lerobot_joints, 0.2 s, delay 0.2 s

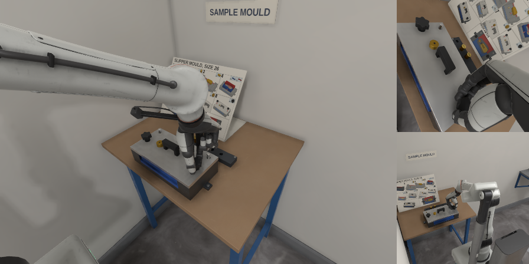R joints 6 -3 119 4 52 -61, 520 6 97, -18 -14 -97, 84 49 -23, 20, tips 21 45 176, 33 84 177, 9 89 177, -15 61 79, -31 59 72. Torso joints 386. Base. Camera 226 -292 525, 60 54 -59, 64 -77 -6
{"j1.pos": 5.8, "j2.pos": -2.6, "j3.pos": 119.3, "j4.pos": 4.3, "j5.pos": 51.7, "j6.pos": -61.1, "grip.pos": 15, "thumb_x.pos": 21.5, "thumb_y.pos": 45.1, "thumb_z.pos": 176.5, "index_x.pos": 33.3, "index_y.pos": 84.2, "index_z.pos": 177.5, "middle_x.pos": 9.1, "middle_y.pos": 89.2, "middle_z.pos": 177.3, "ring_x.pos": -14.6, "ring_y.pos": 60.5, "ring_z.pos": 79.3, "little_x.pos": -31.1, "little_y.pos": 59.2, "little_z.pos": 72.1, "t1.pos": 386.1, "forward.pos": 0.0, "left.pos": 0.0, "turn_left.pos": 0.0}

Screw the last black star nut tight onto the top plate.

{"j1.pos": 5.9, "j2.pos": -2.5, "j3.pos": 119.3, "j4.pos": 4.5, "j5.pos": 51.6, "j6.pos": -61.3, "grip.pos": 28, "thumb_x.pos": 21.5, "thumb_y.pos": 35.3, "thumb_z.pos": 176.6, "index_x.pos": 33.4, "index_y.pos": 97.6, "index_z.pos": 178.2, "middle_x.pos": 9.2, "middle_y.pos": 98.9, "middle_z.pos": 177.8, "ring_x.pos": -14.1, "ring_y.pos": 58.0, "ring_z.pos": 82.3, "little_x.pos": -31.1, "little_y.pos": 58.2, "little_z.pos": 74.1, "t1.pos": 386.1, "forward.pos": -0.1, "left.pos": 0.1, "turn_left.pos": 0.0}
